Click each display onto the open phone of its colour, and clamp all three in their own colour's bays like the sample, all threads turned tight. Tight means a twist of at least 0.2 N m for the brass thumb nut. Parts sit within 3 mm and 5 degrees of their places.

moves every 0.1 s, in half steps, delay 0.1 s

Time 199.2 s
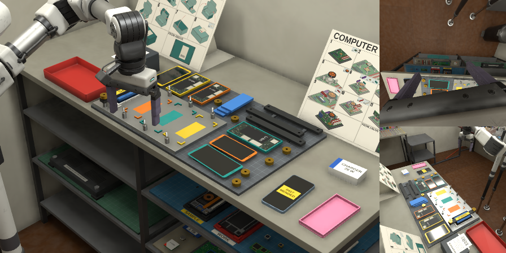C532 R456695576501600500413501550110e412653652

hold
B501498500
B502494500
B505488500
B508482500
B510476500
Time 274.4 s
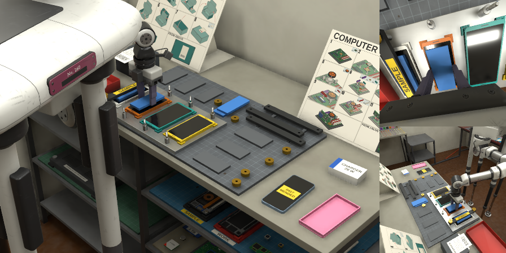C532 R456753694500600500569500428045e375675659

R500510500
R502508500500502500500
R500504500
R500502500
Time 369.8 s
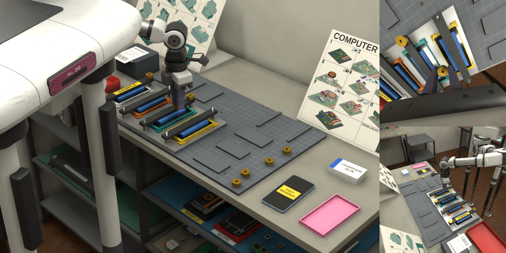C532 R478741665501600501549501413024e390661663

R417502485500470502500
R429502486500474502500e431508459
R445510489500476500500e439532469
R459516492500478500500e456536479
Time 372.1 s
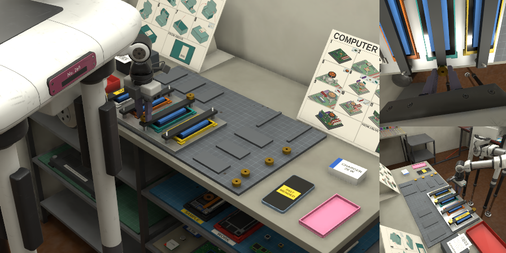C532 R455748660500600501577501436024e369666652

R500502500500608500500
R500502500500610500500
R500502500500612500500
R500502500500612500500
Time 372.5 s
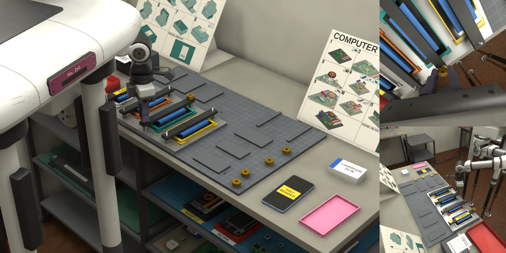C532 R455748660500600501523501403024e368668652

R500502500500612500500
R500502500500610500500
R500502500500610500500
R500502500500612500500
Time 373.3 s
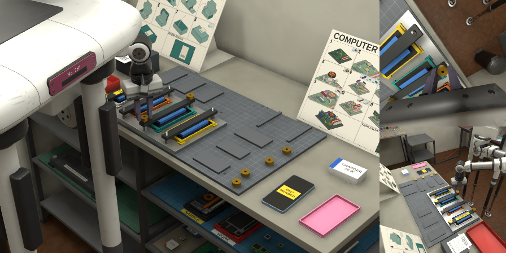C532 R455748660500600501404500473024e367671652

R500502500500612500500
R500502500500610500500
R500502500500610500500
R500502500500612500500
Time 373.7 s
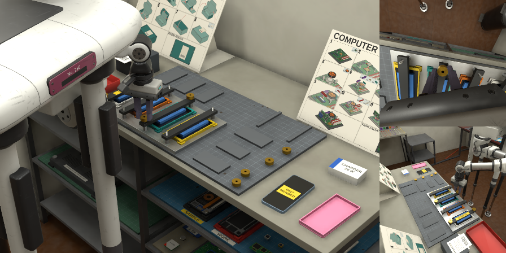C532 R455748660500600501412500547024e367673652

R500502500500612500500
R500502500500604500510
R500502500500568500508
R500502500500530500500
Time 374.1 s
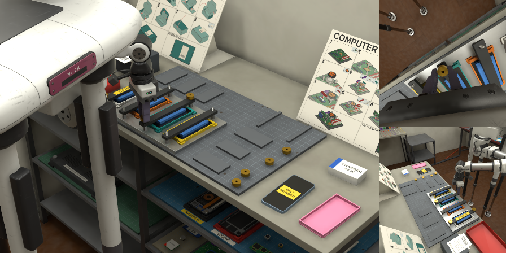C532 R455748660500600501468499595024e367675653

hold
R500500500500494500500
R500500500500454500500
R500500500500410500500e502500500
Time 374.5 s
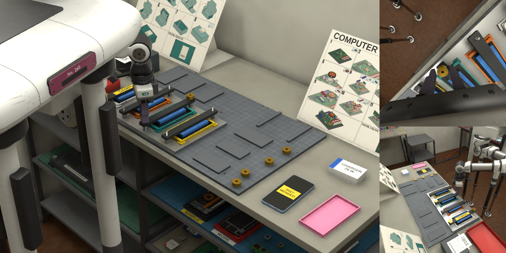C532 R455748660500600501476499597032e367675653

R500500500500384500500
R500500500500380500500
R500500500500380500500
R500500500500380500500
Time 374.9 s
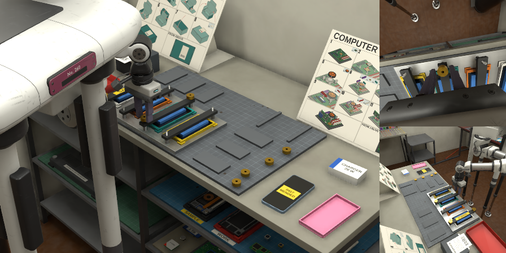C532 R455748660500600501421500561032e367674653

R500500500500380500500
R500500500500380500500
R500500500500380500500
R500500500500380500500e500498500
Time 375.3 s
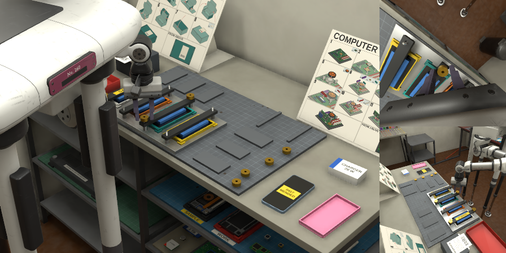C532 R455748660500600501402500482032e367672653

R500500500500378500500
R500500500500378500500
R500502500500380500500
R500502500500380500500
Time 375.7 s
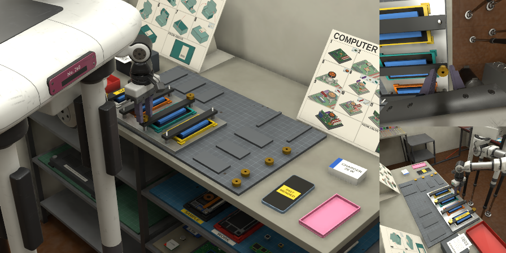C532 R455748660500600501448501414032e368671653

R500500500500380500500
R500500500500380500500
R500500500500380500500
R500500500500380500500
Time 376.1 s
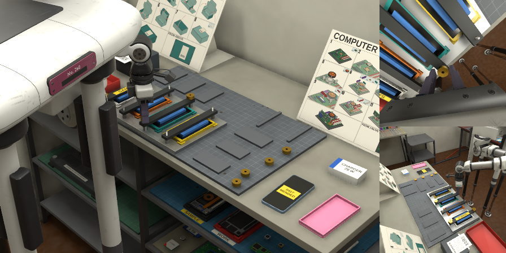C532 R455748660500600501528501404032e368668652

R500500500500380500500e500492498
R500500500500380500500
R500500500502380500500
R500500500502380500500
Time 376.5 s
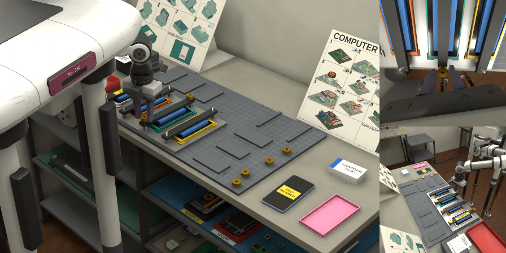C532 R455749660500600500590500457032e369666652

R500500500500380500500
R500500500500378500500
R500500500500378500500e504490499
R500500498500380500500
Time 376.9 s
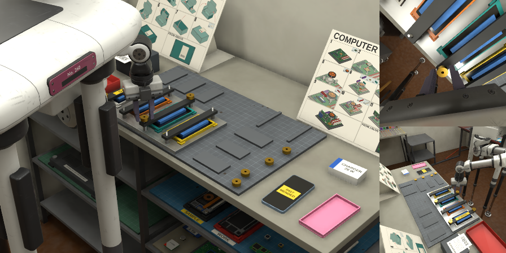C532 R455748660500600501588500548032e370662652

R500500500500380500500
R500500500500388500500
R500500500500426500500
hold
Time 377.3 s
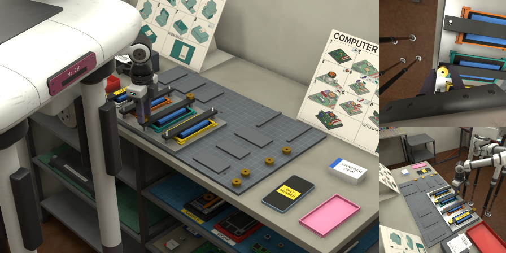C532 R455748660500600501535499594032e371659651

R500500500500494500500
R500500500500500500481
hold
hold
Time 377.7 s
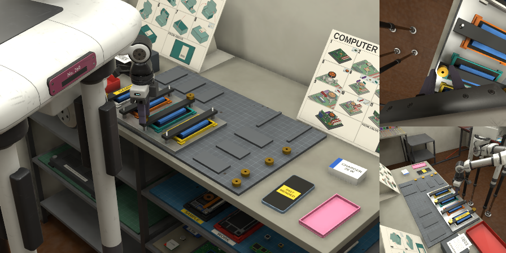C532 R455748660500600501522499598032e371659651

hold
hold
hold
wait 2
R500500500500546500500
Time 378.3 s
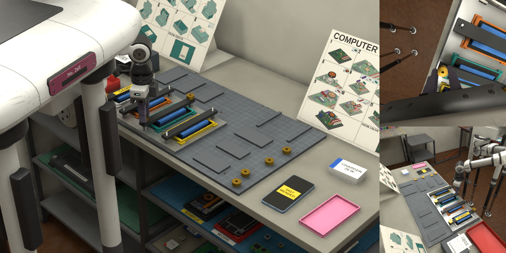C532 R455748660500600501522499598023e371659651

R500500500500592500500
R500500500500618500500
R500500500500620500500
R500500500500620500500
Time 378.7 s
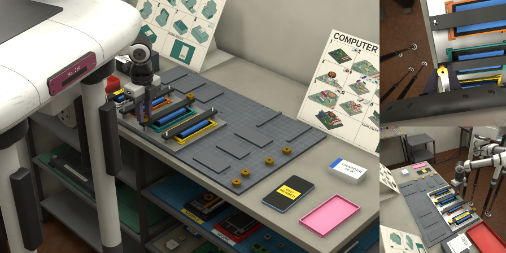C532 R455749660500600501574499567023e371661651

R500500500500620500500e493522503
R500500500500620500500
R500500500500622500500
R500500500500622500500
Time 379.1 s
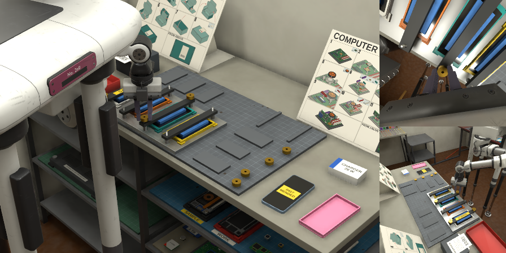C532 R455749660500600501600500491023e369665652

R500500500500620500500
R500500500500620500500
R500500500500620500500
R500500500500620500500
